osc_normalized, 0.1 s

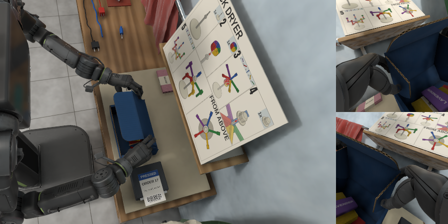R 440 -151 166, 44 52 -73, 75 23 62, 53, tips 13 8 104, 20 73 105, 5 73 105, -8 33 56, -17 33 50. L 433 39 156, 48 -50 -72, -79 11 -60, 40, tips 12 -15 104, 19 -68 106, 5 -67 105, -8 -34 53, -18 -33 48. Base. Camera 306 -408 1056, 25 37 -90, 96 -20 18

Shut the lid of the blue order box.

[-0.018, -0.009, -0.031, 0.017, -0.043, 0.004, -0.30, 0.000, 0.000, 0.000, 0.000, 0.000, 0.000, 0.000, 0.000, 0.000, 0.000, 0.000, 0.000, 0.000, 0.000, 0.000, -0.011, 0.009, -0.034, -0.007, -0.041, -0.001, -0.36, 0.004, 0.006, -0.002, 0.000, 0.000, 0.000, 0.000, 0.000, 0.000, 0.000, 0.000, 0.000, 0.000, 0.000, 0.000, 0.000, 0.000, 0.000]
